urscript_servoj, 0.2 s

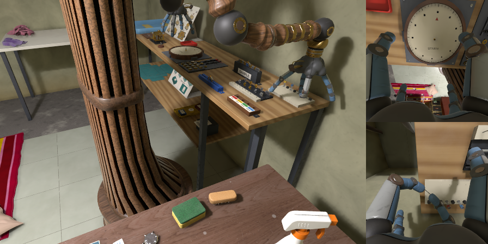R joints 69 23 -61 79 20 -91 -46, 590 -491 964, 0 1 -100, 81 58 0, 21, tips 0 -21 163, 126 0 171, 0 20 162, -126 0 172. L joints -36 31 85 101 -32 -102 74, 550 461 1071, 0 0 -100, 64 -77 0, 195, tips 0 110 179, 110 0 179, 0 -110 179, -110 0 179. Torso joints 709. Base. Camera -394 -981 1447, 47 69 -55, 82 -57 0
servoj([1.2101, 0.3949, -1.0653, 1.3869, 0.3491, -1.5835, -0.7947]) # right
rq_move(227) # right
set_thumb([0.000, -0.021, 0.163]) # right
set_index([0.126, 0.000, 0.171]) # right
set_middle([0.000, 0.020, 0.162]) # right
set_ring([-0.126, 0.000, 0.172]) # right
servoj([-0.6314, 0.5460, 1.4884, 1.7588, -0.5536, -1.7734, 1.2987]) # left
rq_move(0) # left
set_thumb([0.000, 0.110, 0.179]) # left
set_index([0.110, 0.000, 0.179]) # left
set_middle([0.000, -0.110, 0.179]) # left
set_ring([-0.110, 0.000, 0.179]) # left
set_torso([0.709])
set_base([0.000, 0.000, 0.0000])

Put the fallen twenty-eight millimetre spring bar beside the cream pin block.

servoj([1.2032, 0.3932, -1.0633, 1.3565, 0.3473, -1.5549, -0.8000]) # right
rq_move(247) # right
set_thumb([0.000, -0.018, 0.161]) # right
set_index([0.127, 0.000, 0.172]) # right
set_middle([0.000, 0.016, 0.159]) # right
set_base([0.000, 0.000, -0.0002])
